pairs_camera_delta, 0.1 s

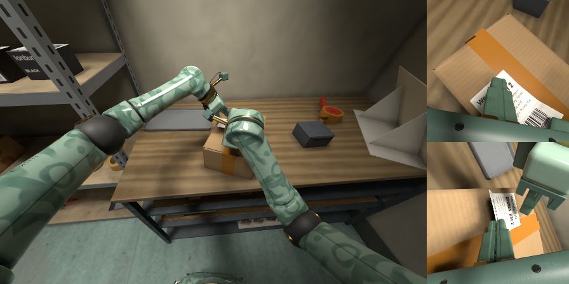R 54 -49 519, -7 -11 99, 22 -97 -9, 0. L 67 -110 587, 65 40 65, 26 69 -68, 0. Base. Head 3 45. Camera 498, 0 -71 -71

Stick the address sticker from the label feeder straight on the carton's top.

R: position x=+0 y=+0 z=+0 rotation rx=+0.0 ry=+0.2 rz=+0.0 grip=-1 | L: position x=+0 y=+11 z=+12 rotation rx=+0.1 ry=+0.0 rz=-0.1 | base forward=+0 left=+0 turn_left=+0.0
